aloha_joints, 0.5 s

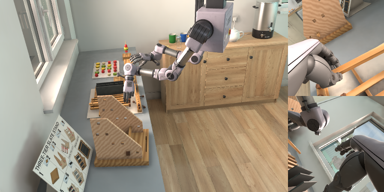R joints 15 -5 88 80 -59 -100, 598 -7 214, 64 57 -51, 2 66 76, 96, tips 15 -12 123, 26 105 124, 5 106 125, -16 106 122, -40 102 103. L joints 26 -7 62 -43 -100 119, 523 321 98, 13 7 -99, 43 -90 0, 8, tips 15 -36 124, 22 -59 125, 5 -59 125, -12 -42 56, -28 -39 51. Torso joints 538. Base. Camera -333 1766 1083, 38 -78 -50, -91 -41 -6
[0.458, -0.127, 1.087, -0.750, -1.746, 2.077, 0.08, 0.015, -0.036, 0.124, 0.022, -0.059, 0.125, 0.005, -0.059, 0.125, -0.012, -0.042, 0.056, -0.028, -0.039, 0.051, 0.270, -0.088, 1.539, 1.390, -1.026, -1.740, 1.00, 0.015, -0.012, 0.123, 0.026, 0.105, 0.124, 0.005, 0.106, 0.125, -0.016, 0.106, 0.122, -0.040, 0.102, 0.103, 0.538, 0.000, 0.000, 0.000]

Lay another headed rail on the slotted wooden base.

[0.266, -0.137, 1.505, -0.835, -1.669, 1.587, 0.00, 0.019, -0.070, 0.107, 0.021, -0.042, 0.118, 0.005, -0.043, 0.117, -0.011, -0.041, 0.057, -0.027, -0.039, 0.051, 0.269, -0.088, 1.540, 1.389, -1.025, -1.740, 1.00, 0.015, -0.012, 0.123, 0.026, 0.105, 0.124, 0.005, 0.106, 0.125, -0.016, 0.106, 0.122, -0.040, 0.102, 0.103, 0.538, 0.000, 0.000, 0.000]
